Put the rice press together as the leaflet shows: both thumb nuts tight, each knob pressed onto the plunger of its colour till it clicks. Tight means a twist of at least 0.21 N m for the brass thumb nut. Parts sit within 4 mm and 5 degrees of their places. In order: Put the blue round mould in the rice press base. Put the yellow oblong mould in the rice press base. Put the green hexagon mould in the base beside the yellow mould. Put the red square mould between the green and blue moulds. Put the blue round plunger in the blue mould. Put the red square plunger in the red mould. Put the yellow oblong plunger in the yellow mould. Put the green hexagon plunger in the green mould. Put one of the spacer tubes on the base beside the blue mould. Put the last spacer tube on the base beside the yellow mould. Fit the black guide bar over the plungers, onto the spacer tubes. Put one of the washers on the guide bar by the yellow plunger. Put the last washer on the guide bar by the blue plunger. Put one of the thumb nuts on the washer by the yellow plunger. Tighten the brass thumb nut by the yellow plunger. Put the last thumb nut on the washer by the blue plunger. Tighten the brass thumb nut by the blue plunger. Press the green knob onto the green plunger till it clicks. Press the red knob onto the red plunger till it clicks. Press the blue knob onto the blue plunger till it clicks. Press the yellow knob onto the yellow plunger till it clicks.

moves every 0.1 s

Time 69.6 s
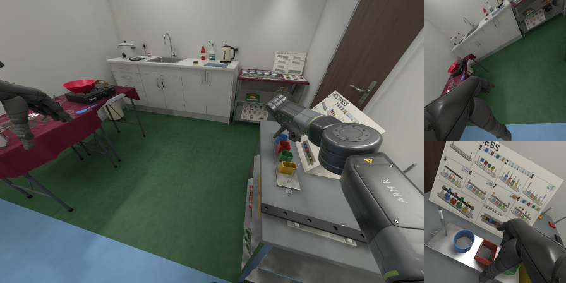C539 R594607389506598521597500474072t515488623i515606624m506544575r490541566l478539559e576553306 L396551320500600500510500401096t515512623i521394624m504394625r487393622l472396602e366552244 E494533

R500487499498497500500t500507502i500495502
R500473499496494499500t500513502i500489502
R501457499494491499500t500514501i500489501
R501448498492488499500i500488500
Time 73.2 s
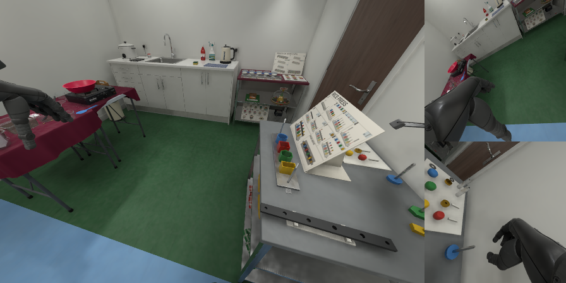C539 R700588342542589485569479570013t515527624i515566625m506544574r490540566l478539560e628546262 L396551320500600500510500401096t515512623i521394624m504394625r487393622l472396602e366552244 E494533

R509529505
R504522503
R501511500
hold
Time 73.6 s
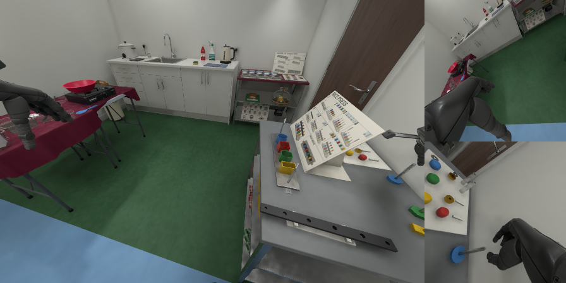C539 R703598344542589485568479570013t515527624i515566625m506544574r490540566l478539560e625550267 L396551320500600500510500401096t515512623i521394624m504394625r487393622l472396602e366552244 E494533

R500498499
hold
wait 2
R499498499
hold
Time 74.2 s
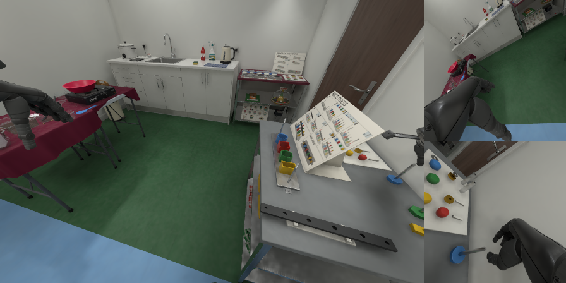C539 R703598344542589485568479570013t515527624i515566625m506544574r490540566l478539560e625550267 L396551320500600500510500401096t515512623i521394624m504394625r487393622l472396602e366552244 E494533

R498498499
hold
R498498499
hold
hold
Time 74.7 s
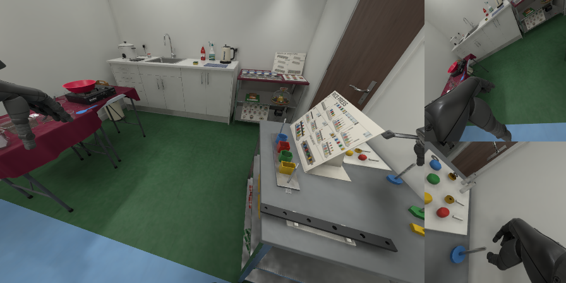C539 R703598344542589485568479570013t515527624i515566625m506544574r490540566l478539560e626550267 L396551320500600500510500401096t515512623i521394624m504394625r487393622l472396602e366552244 E494533

R498506500
R497514500500499500500
R497517500
R499516499
